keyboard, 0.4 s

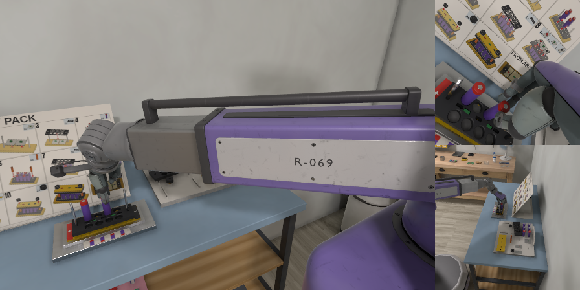R -292 405 556, 0 100 2, -48 -2 88, 14, tips 15 34 122, 24 63 123, 7 62 123, -8 28 65, -17 31 57. Base. Camera 1317, 0 42 91, 100 0 0

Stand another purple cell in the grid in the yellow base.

> d15 r34 w30 z5 thumb 0 -3 0 index 0 3 0 middle 0 4 0 ring 0 0 2 little 0 0 3
